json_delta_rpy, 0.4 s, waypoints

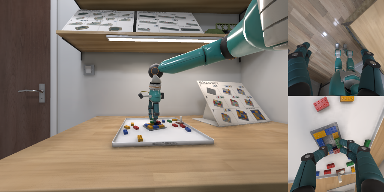R 471 -460 49, 14 -11 -98, 80 -57 18, 18, tips 0 -18 146, 12 17 147, -12 17 147. L 470 156 219, 0 0 -100, 0 -100 0, 126, tips 0 75 145, 12 -74 147, -12 -74 147. Base. Head -46 0. Camera 158 -65 162, 70 -72 0, -72 -70 0

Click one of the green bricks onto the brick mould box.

{"right": {"position": {"x": 0.0, "y": 0.7, "z": -22.1}, "rotation": {"roll": -5.6, "pitch": 1.9, "yaw": -2.6}, "grip": 0.06, "thumb": {"thumb_x": 0.0, "thumb_y": 3.5, "thumb_z": -0.7}, "index": {"index_x": 0.0, "index_y": -3.0, "index_z": -0.7}, "middle": {"middle_x": 0.0, "middle_y": -3.3, "middle_z": -0.2}}, "left": {"position": {"x": -0.2, "y": 0.1, "z": 0.1}}, "head": {"pan": 0.1, "tilt": 0.0}}
